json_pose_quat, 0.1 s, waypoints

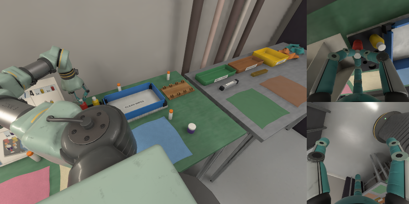R 265 -536 341, 0 0 -100, 0 100 0, 142, tips 0 -82 147, 71 41 147, -71 41 147. L -27 712 109, 0 0 -100, 98 19 0, 13, tips 0 14 146, 13 -8 146, -12 -7 146. Base. Head 62 45. Camera 61 74 617, 33 62 -71, 88 -47 0
{"right": {"position": [0.265, -0.536, 0.341], "rotation": [0.001, 0.000, -1.000, 0.000], "gripper": 0.142, "thumb": [0.000, -0.082, 0.147], "index": [0.071, 0.041, 0.147], "middle": [-0.071, 0.041, 0.147]}, "left": {"position": [-0.027, 0.712, 0.109], "rotation": [0.000, -0.636, -0.772, 0.001], "gripper": 0.013, "thumb": [0.000, 0.014, 0.146], "index": [0.013, -0.008, 0.146], "middle": [-0.012, -0.007, 0.146]}, "base": [0.000, 0.000, 0.000], "head": [1.081, 0.784]}

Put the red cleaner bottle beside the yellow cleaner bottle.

{"right": {"rotation": [0.000, 0.000, -1.000, 0.000]}, "left": {"position": [-0.027, 0.712, 0.106], "gripper": 0.001, "thumb": [0.000, 0.002, 0.140], "index": [-0.003, 0.000, 0.136], "middle": [0.004, 0.002, 0.136]}, "base": [-0.001, 0.000, 0.000]}
